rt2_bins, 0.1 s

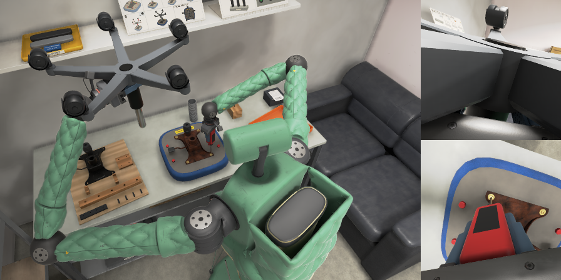R 586 -237 1008, 0 0 -100, -17 98 0, 42. L 532 151 1638, -4 -100 7, -100 4 0, 49. Base. Camera -294 517 2251, 51 -44 -74, -67 -74 -3

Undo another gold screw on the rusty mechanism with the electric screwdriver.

0 128 128 128 128 128 128 181 128 128 128 128 128 128 163 128 128 128
